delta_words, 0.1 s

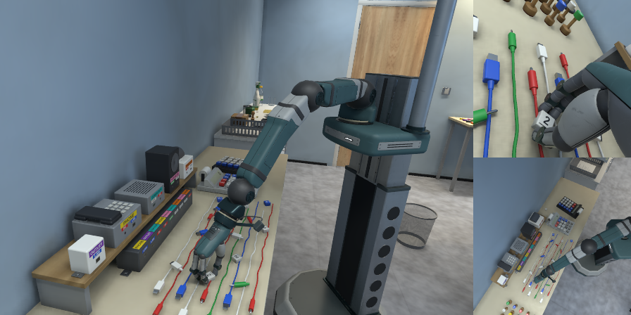R -49 557 652, -1 100 -4, -75 -3 -66, 20, tips 15 26 125, 24 61 126, 7 61 126. Base. Camera 1373, 2 32 95, 100 -5 0

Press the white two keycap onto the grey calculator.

R up 6 away 1 tipaway 0 close 16t501513497i499495498m499498498 B500500500
